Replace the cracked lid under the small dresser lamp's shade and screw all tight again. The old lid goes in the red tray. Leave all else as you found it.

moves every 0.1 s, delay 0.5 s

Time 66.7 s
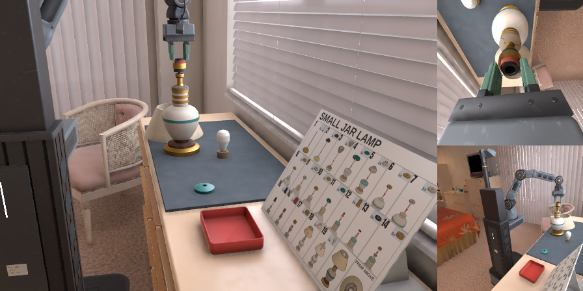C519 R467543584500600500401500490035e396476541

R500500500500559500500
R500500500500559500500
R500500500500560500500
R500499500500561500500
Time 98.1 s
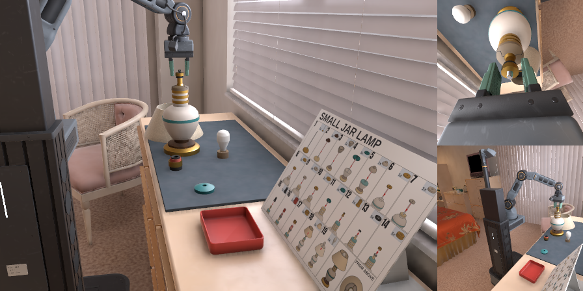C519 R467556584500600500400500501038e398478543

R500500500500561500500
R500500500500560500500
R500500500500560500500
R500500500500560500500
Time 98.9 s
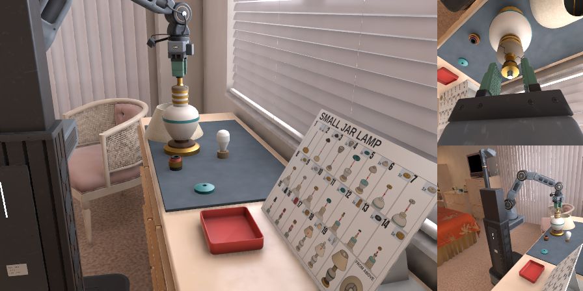C519 R467556584500600500534500594038e399478543

R500500500500560500500
R500500500500560500500
R500500500500555500481
R500500500500535500500
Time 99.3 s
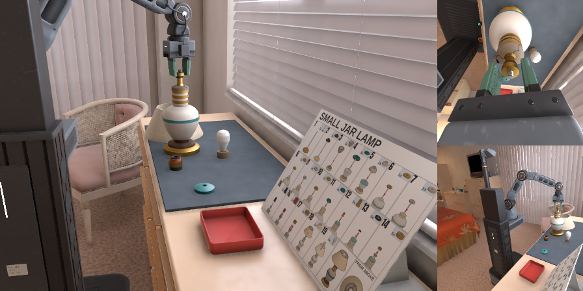C519 R467556584500600500591500542038e399478543

R500500500500513500500
hold
hold
hold
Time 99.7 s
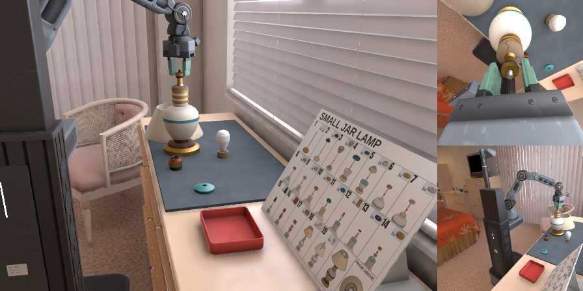C519 R467556584500600500589500455038e399478543

R500500500500496500500
R500500500500475500500
R500499500500453500500
R500499500500442500500
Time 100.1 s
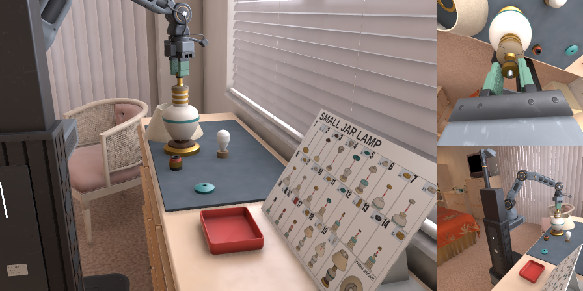C519 R467556584500600500571500430029e399478543

R500499500500440500500
R500499500500440500500
R500499500500439500500
R500499500500439500500
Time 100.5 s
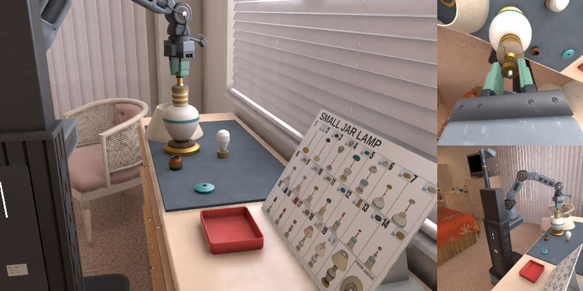C519 R467556584500600500587500450028e399478543

R500499499501440500500
R500499499501441500500
R500500500500440500500
R500500500500440500500
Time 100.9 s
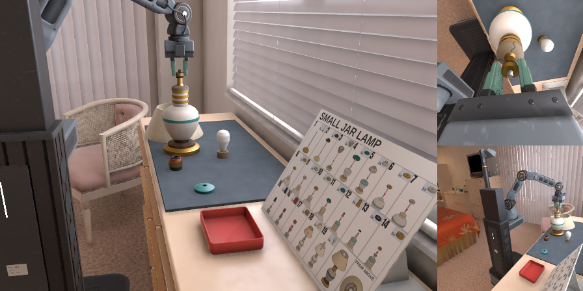C519 R467556584500600500593500536028e399478543

R500500500500439500500
R500499499500440500500
R500499499500440500500
R500499499500440500500
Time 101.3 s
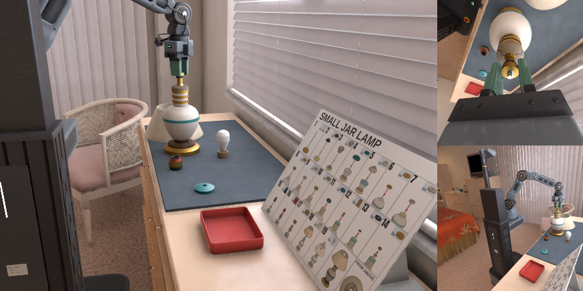C519 R467556584500600500541500591028e399478543

R500499500501439500500
R500499500501440500500
R500499499500440500500
R500499499500441500500
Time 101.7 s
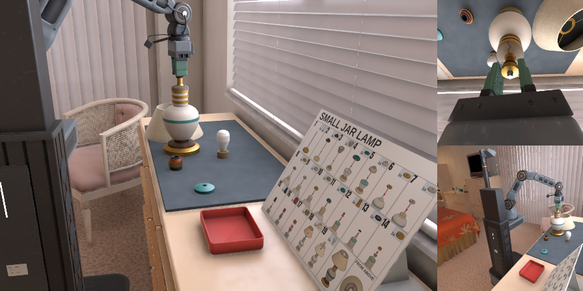C519 R467556584500600500444500583028e399478543

R500499499500441500500
R500499499500440500500
R500499499500440500500
R500499499500440500500
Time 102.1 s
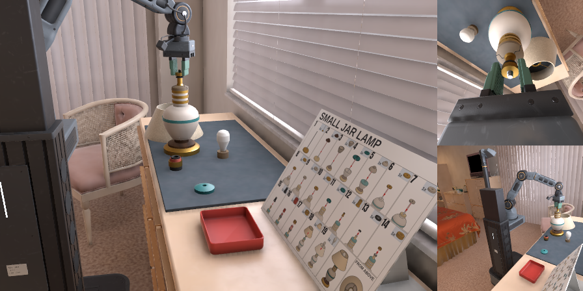C519 R467556584500600500400500507028e399478543

R500499500500439500500
R500499500500440500500
R500499500500444500500
R500500499500464500500
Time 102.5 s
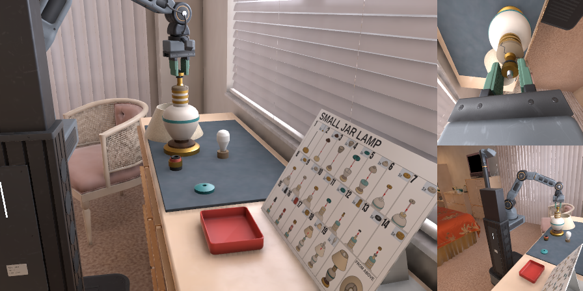C519 R467556584500600500432500427028e399478543

hold
R500500499500498500500
hold
hold
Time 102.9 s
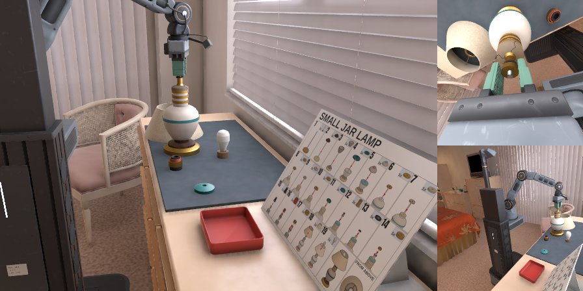C519 R467556584500600500514500401028e399478543

R500500500500500500510
hold
hold
hold
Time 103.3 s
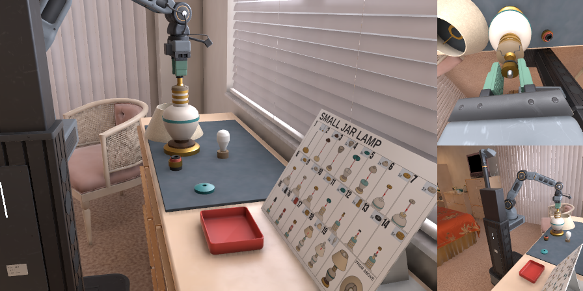C519 R467556584500600500535500406028e399478543

R500500500500505500500
R500500500500525500500
R500500500500547500500
R500500500500558500500
R500499500500560500500
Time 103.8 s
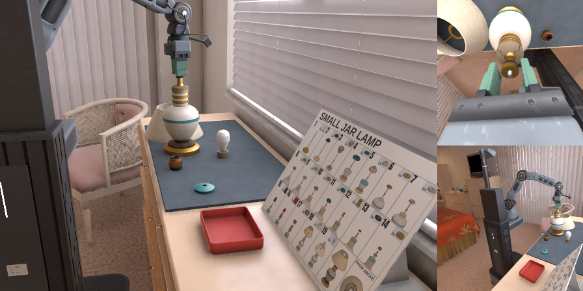C519 R467556584500600500535500406038e399478543

R500499500500560500500
R500500500500560500500
R500500500500560500500
R499500500500560500500
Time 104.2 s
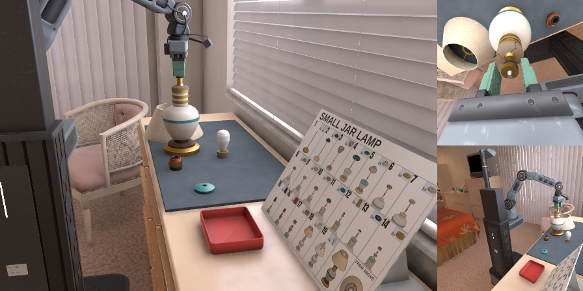C519 R467556584500600500477500403038e399478543

R499500500500560500500
R500500500500560501500
R500500500500559501500
R500500500500559500500
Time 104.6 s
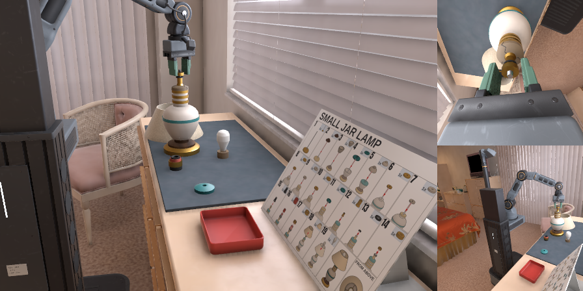C519 R467555584500600500409500458038e398478543

R500500500500560500500
R500500500500560500500
R500500500500560500500
R500500500500560500500
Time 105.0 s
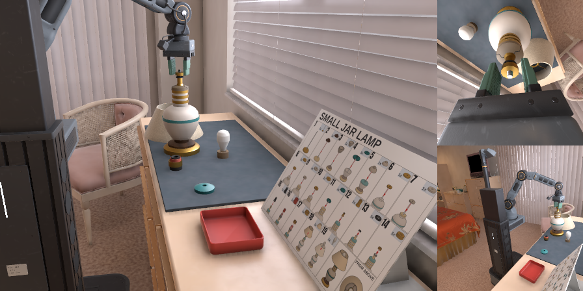C519 R467555584500600500410500544038e398478543

R500500500500560501500
R500500500500560501500
R500500500500559500500
R500500500500559500500
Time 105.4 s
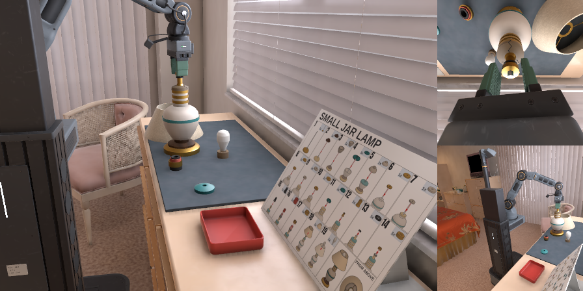C519 R467555584500600500479500598038e398478543

R500500500500560500500
R500500500499560500500
R500500500499560500500
R500500500500559500500
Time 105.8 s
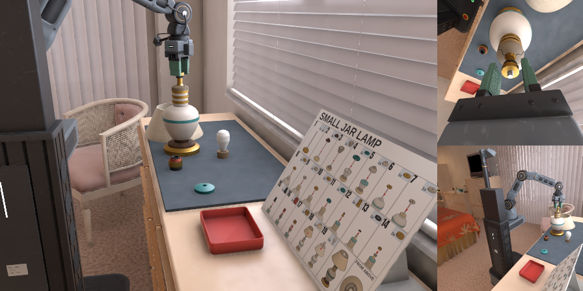C519 R467555584500600500555500584038e399478543

R500500500500560500500
R500499500500557500481
R500500500500535500500
R500500500
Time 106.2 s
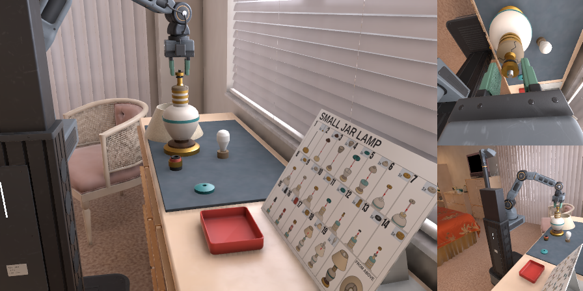C519 R467555584500600500600500498038e399478543

hold
hold
hold
R500500500500496500500
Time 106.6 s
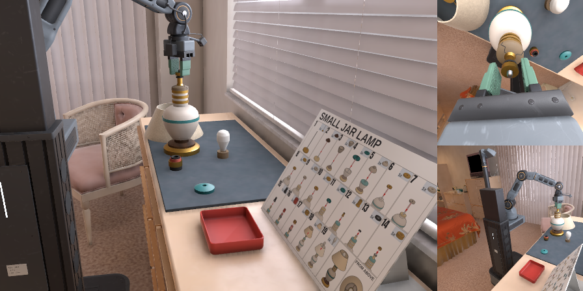C519 R467555584500600500572500430038e399478543

R500500500500475500500
R500500500500453499500
R500500500500443500500
R500500500500440500500
